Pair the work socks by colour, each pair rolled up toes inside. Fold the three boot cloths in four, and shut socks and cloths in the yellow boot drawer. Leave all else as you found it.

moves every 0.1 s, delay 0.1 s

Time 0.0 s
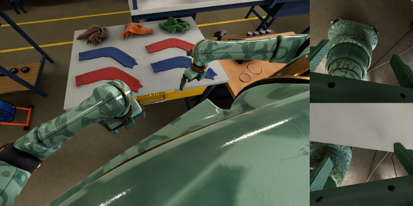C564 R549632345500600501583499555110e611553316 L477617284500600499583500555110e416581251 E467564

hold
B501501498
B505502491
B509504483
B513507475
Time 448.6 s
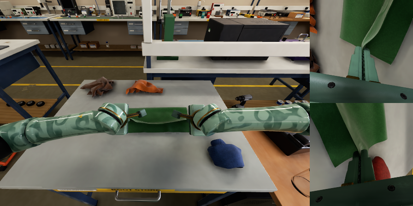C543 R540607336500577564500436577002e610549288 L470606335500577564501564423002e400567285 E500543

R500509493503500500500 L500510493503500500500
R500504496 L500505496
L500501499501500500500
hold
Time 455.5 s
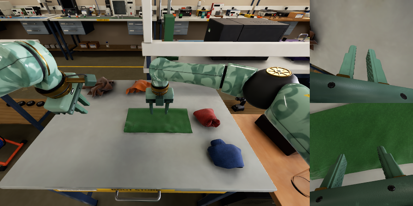C543 R506604345500600500600500501056e565539304 L439576324500594535500535406020e379547272 E500543

R499519499
R499519499
R500514500
R500509500
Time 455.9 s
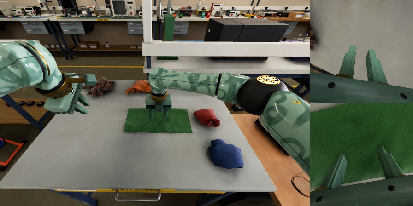C543 R505613344500600500600500501056e564545304 L439576324500594535500535406020e379547272 E500543

R500504499
hold
R501499500500501500500
hold
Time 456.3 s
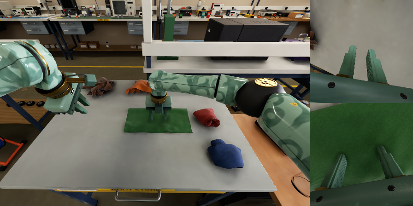C543 R505614344500600500600500501056e564545304 L439576324500594535500535406020e379547272 E500543

R500500499
R500501499
R500502499
R500502500
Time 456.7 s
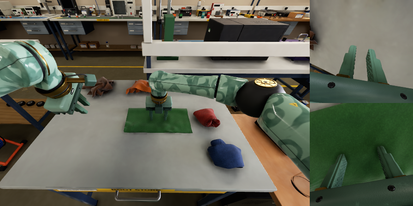C543 R505614344500600500600500500056e564546304 L439576324500594535500535406020e379547272 E500543

R500502500
R500502499
R500502499
R500502499
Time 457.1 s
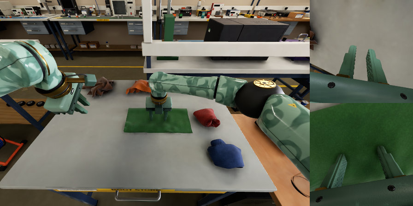C543 R505615345500600500600500500056e564546304 L439576324500594535500535406020e379547272 E500543

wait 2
R500502499500500500493
hold
R500502500500500500493
hold
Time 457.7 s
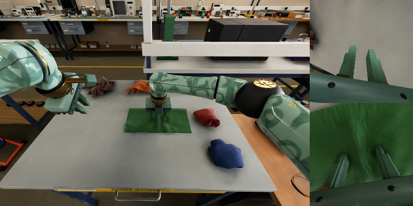C543 R505615345500600500600500500042e564546304 L439576324500594535500535406020e379547272 E500543

R501502499500500500493
hold
R500502500500500499493
hold
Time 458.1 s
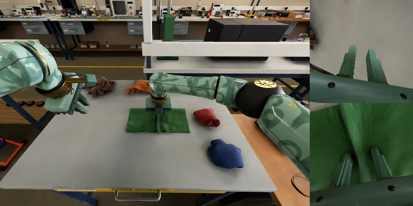C543 R505615345500600500600500500028e564546304 L439576324500594535500535406020e379547272 E500543

R500502500500500500493
hold
R501502499500500500493
hold
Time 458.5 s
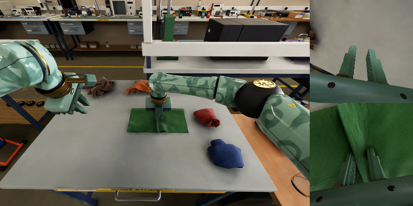C543 R505615345500600500600500500016e564546304 L439576324500594535500535406020e379547272 E500543

R500502500500500500494
hold
R500503499500500500495
hold
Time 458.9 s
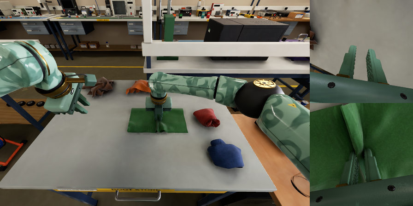C543 R505615345500600500600500500013e564546304 L439576324500594535500535406020e379547272 E500543

R501503499
R501502499
R500502499499500500496
hold
R501503499500500500497
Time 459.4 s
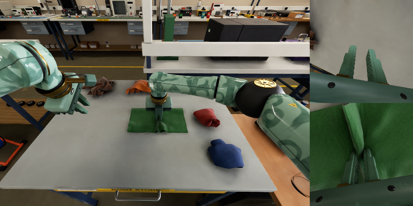C543 R505615345500600500600500500010e564546304 L439576324500594535500535406020e379547272 E500543

hold
hold
R500503500500500500497
R500500500
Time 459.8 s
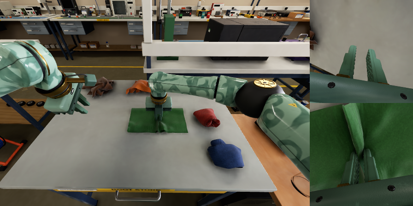C543 R505615345500600500600500500010e564546304 L439576324500594535500535406020e379547272 E500543

R501494499
R501487499499500500495
R500480499
R499476499 L500499499
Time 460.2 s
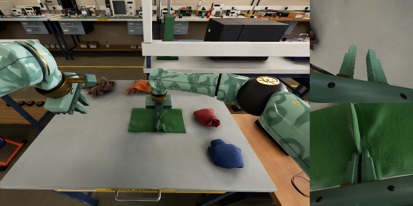C543 R505610344500600500600500500004e564543304 L439576324500594535500535406020e379547272 E500543

R500474498
R500474498
R500475498
R499475497
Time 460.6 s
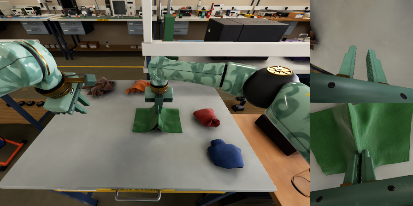C543 R505600344500600500600500500004e565538304 L439576324500594535500535406020e379547272 E500543

R499475495
R499475494
R499475494
R498477491500500500500
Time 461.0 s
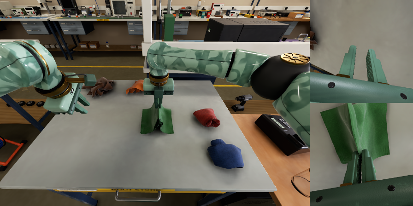C543 R504588342500600500600500500004e566529304 L439576324500594535500535406020e379547272 E500543

R497479487
R497481484
R497483482
R496485480
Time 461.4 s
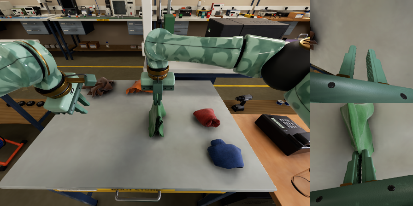C543 R503579335500600500600500500004e568523303 L439576324500594535500535406020e379547272 E500543

R496486479
R496489478
R495492477
R495495476
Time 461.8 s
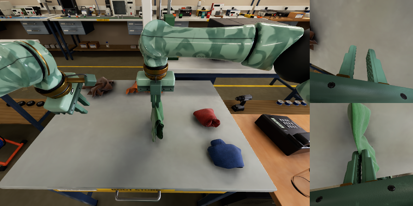C543 R501575326500600500600500500004e569518301 L439576324500594535500535406020e379547272 E500543

R495498475
R495499475
R495500475
R495500475
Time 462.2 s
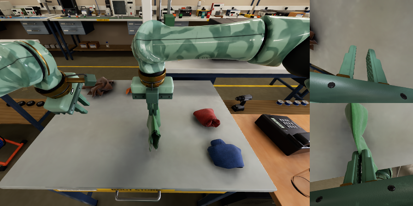C543 R499574315500600500600500500004e570515300 L439576324500594535500535406020e379547272 E500543

R495499475
R496499478
R497499483
R498499490
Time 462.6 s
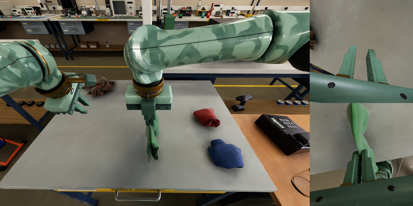C543 R497574307500600500600500500004e569512300 L439576324500594535500535406020e379547272 E500543

hold
R500500499
hold
hold
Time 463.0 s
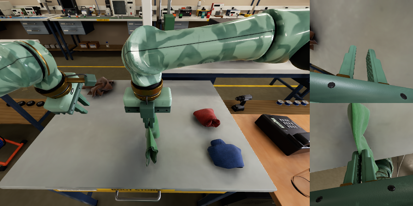C543 R497574305500600500600500500004e569512299 L439576324500594535500535406020e379547272 E500543

hold
hold
hold
hold
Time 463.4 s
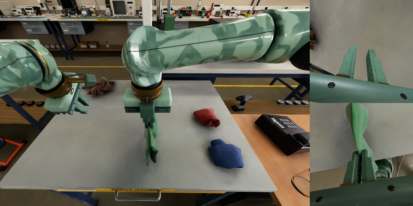C543 R497574305500600500600500500004e569512299 L439576324500594535500535406020e379547272 E500543

hold
hold
hold
hold
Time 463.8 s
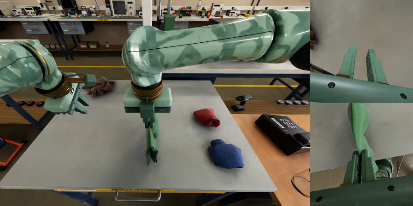C543 R497574305500600500600500500004e569512299 L439576324500594535500535406020e379547272 E500543

hold
hold
hold
R496500498
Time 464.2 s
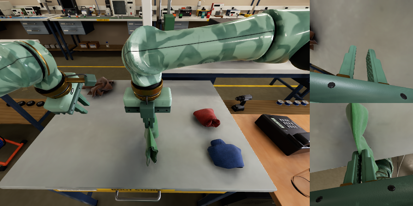C543 R497574305500600500600500500004e569512299 L439576324500594535500535406020e379547272 E500543

R491501496500500501500
R487503494
R484505492500500502500
R484508491
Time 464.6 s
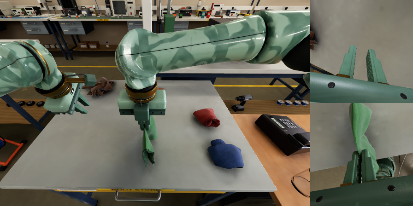C543 R493575303499600500600501501004e566512300 L439576324500594535500535406020e379547272 E500543

R486510491500500503500
R491512493500500505500
R498514495500500507500
R506514498500500508500e521521505
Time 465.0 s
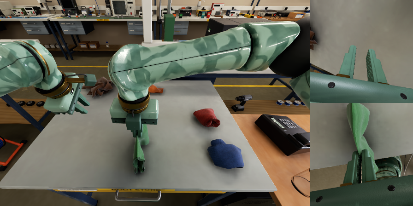C543 R488580300493600500600507500004e563515301 L439576324500594535500535406020e379547272 E500543

R511513499500500508500
R513512499500500509500
R513511499500500509500
R514511499500500508500
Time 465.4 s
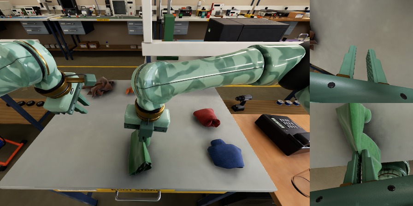C543 R492586300480598500598520500004e573524302 L439576324500594535500535406020e379546272 E500543

R514512499500500508500
R513512499500500508500
R513511499500500508500
R513511499500500508500
